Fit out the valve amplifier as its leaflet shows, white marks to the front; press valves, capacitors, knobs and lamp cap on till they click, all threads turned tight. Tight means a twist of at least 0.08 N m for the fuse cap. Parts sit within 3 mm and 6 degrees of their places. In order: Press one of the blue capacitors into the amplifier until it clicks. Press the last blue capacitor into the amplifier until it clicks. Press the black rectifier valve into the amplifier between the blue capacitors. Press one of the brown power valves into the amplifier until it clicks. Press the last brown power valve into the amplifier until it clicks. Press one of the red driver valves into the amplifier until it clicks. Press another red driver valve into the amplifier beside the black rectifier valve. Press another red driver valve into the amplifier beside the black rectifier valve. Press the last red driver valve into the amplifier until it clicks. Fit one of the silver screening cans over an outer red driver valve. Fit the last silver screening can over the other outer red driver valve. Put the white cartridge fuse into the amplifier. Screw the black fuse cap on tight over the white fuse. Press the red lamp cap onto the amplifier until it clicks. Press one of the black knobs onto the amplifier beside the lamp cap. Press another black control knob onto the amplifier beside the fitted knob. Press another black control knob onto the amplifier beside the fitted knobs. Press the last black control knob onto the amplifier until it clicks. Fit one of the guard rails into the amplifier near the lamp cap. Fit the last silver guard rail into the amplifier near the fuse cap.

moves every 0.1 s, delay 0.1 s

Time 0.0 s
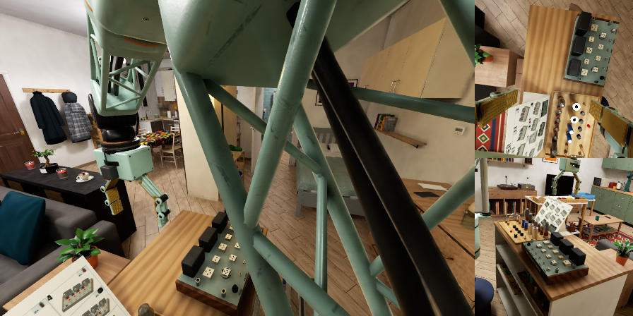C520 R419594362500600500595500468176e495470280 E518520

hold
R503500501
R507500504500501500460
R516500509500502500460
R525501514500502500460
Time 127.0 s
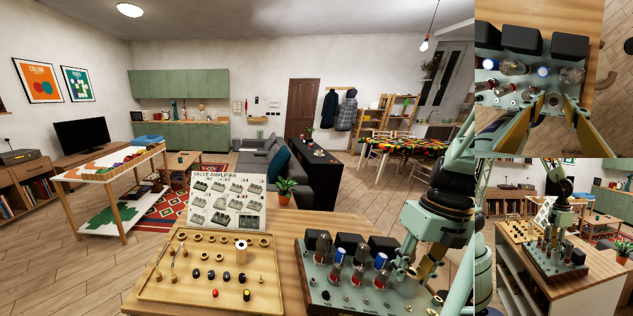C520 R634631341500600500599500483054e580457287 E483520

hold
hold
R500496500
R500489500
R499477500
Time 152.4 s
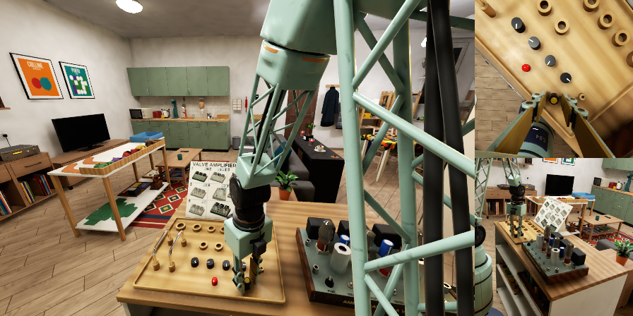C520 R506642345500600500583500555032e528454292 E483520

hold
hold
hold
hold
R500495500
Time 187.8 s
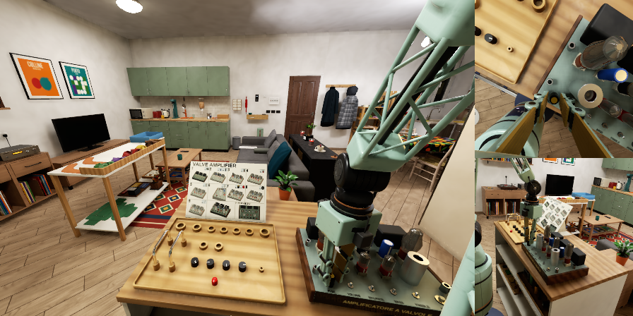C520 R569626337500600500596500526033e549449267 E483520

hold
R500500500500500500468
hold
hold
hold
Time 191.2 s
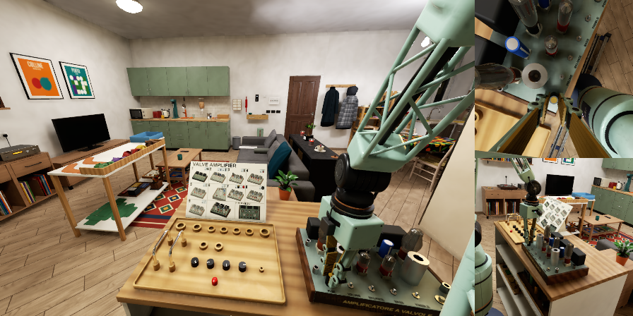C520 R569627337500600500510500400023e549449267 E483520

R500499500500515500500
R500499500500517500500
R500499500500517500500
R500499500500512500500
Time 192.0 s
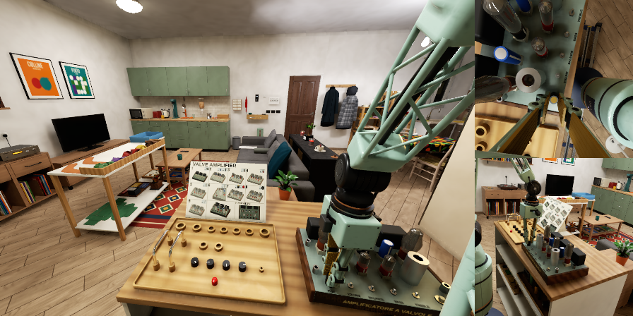C520 R569627337500600500491500400022e549449267 E483520

hold
R500500500500503500500
R500500500500506500500
hold
hold
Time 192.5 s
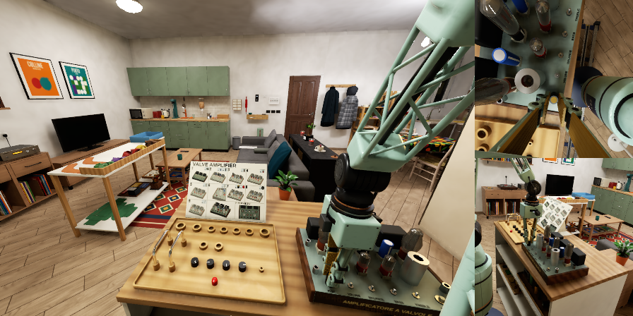C520 R569627338500600500487500401022e549449267 E483520

hold
hold
hold
R500502500
hold
hold
R500500500500500500500
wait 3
R500500500500500500511
hold
hold
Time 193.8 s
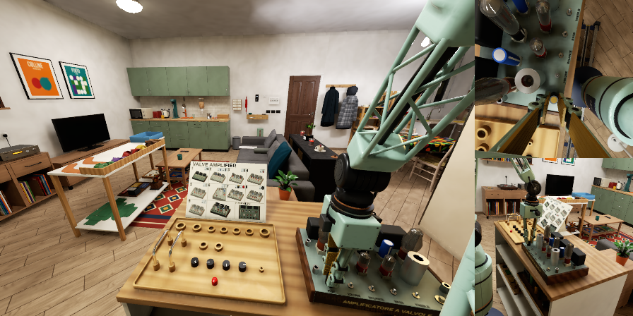C520 R569627337500600500488500401023e549449267 E483520

hold
hold
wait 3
R500496500500503500500
R499491500500504499500
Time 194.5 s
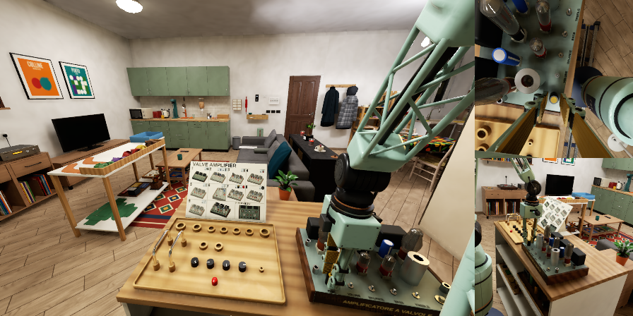C520 R569626337500600500486500401034e548449266 E483520

R494482500
R486476501500498500500
R473481503500487501500
R461492504500477501503
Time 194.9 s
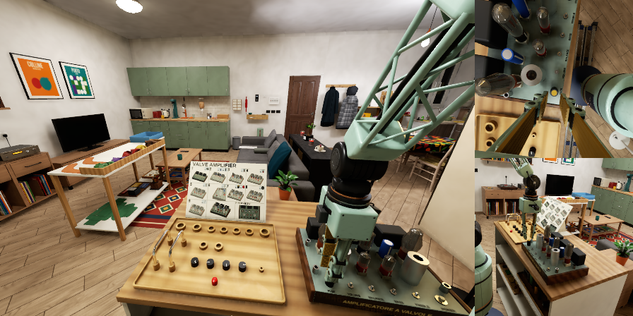C520 R565618338501600500487501401034e546449259 E483520

R455502506499474501500
R454507504499475502500
R454511506500476503500
R454511504500476504500
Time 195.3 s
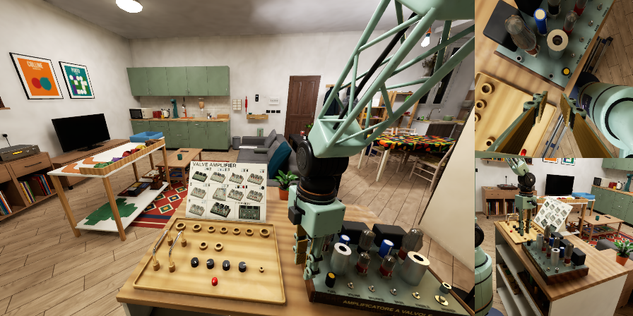C520 R547619340504600500524499403037e544449258 E483520

R454510504500476504500
R453510504499476504500
R452510504499476504500
R450512505499475504500
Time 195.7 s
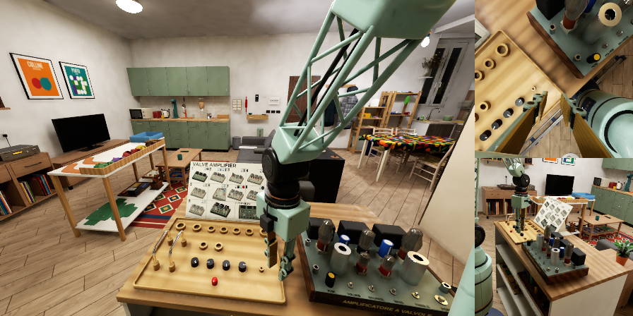C520 R527623342504600500556498417037e542449266 E483520

R449512505499474504500
R447512505499473504500
R446512505499473505500
R445512505499473505500
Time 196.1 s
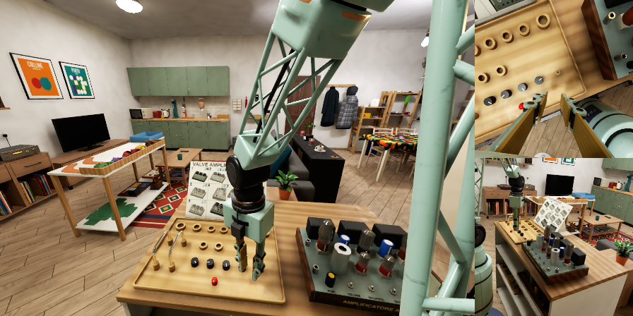C520 R505628345504600500583497444037e534451276 E483520

R447512505499473504500
R452512504499475504500
R460512503499478504500
R474511502499486504500
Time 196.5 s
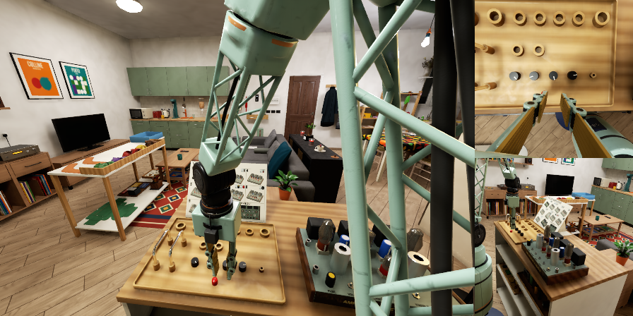C520 R483633348503600500598497482037e520455288 E483520

R488511501
R497508500500499503500
R499504500
hold
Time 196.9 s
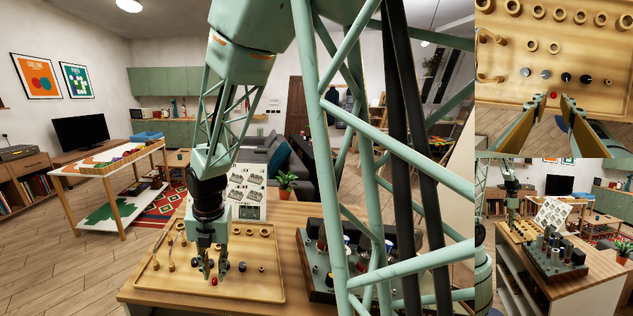C520 R479637348501600500599499487037e517456292 E483520

hold
R500503500
R500508500500499501500
R500514501
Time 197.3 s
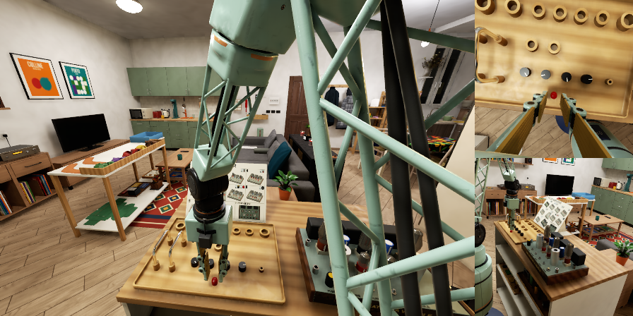C520 R479637348500600500599500487037e517456292 E483520

R500517500
R500514500
R500509500
R500504500
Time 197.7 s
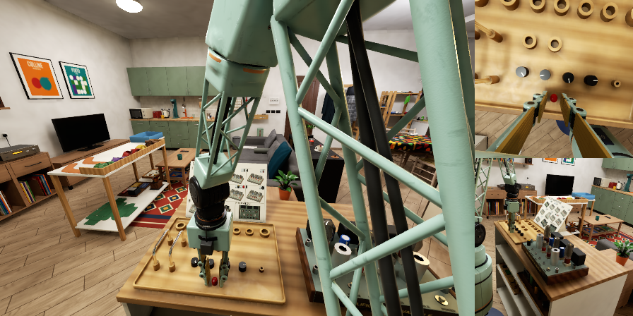C520 R479644348500600500599500488037e514458298 E483520

hold
hold
R500500500500500500464
hold
hold
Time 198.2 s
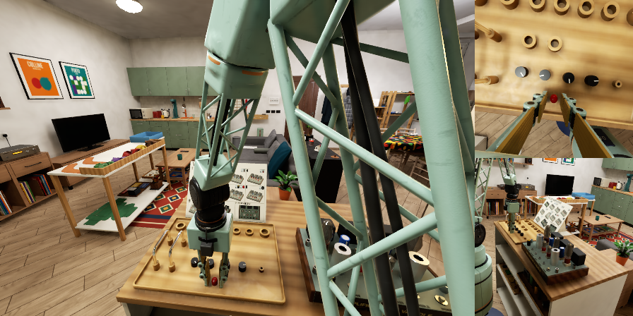C520 R479644348499600500599501488037e513458298 E483520

hold
hold
hold
hold
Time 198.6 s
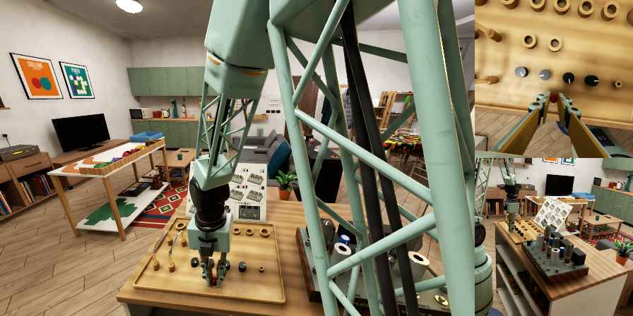C520 R479644348500600500599500487020e513458298 E483520

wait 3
R500495500
R501488500
R505478499
R511472499
